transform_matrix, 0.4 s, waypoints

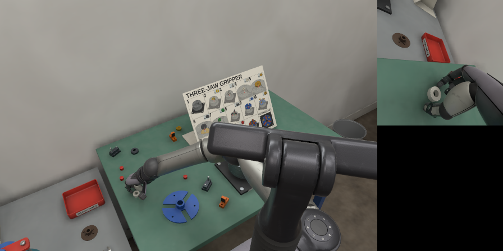R 593 108 862, 0 0 -100, 81 59 0, 23, tips 13 14 104, 13 65 105, 6 36 63, -8 34 55. Base. Camera -79 202 1721, 69 -35 -64, -49 -87 -5
matrix: -0.586 0.810 0.003 0.593 0.810 0.586 0.002 0.108 0.000 0.004 -1.000 0.862; gripper: 0.023; thumb: 0.013 0.014 0.104; index: 0.013 0.065 0.105; middle: 0.006 0.036 0.063; ring: -0.008 0.034 0.055
base: 0.000 0.000 0.000

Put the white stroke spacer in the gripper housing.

matrix: -0.586 0.810 0.002 0.593 0.810 0.586 0.002 0.108 0.000 0.003 -1.000 0.861; gripper: 0.015; thumb: 0.013 0.021 0.104; index: 0.013 0.058 0.105; ring: -0.009 0.034 0.055
